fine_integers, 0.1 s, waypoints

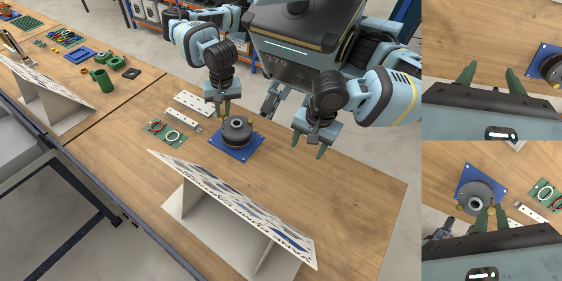R 504 -34 975, 0 0 -100, 71 -70 0, 19. L 469 249 963, 1 1 -100, -1 -100 -1, 64. Base. Camera 939 324 1522, -45 -44 -77, -64 77 -7
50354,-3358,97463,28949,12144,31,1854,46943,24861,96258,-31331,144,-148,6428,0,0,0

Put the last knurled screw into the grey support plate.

50356,-3516,97264,28971,11916,1,36,47000,24861,96202,-31338,219,-116,6428,23,-7,0
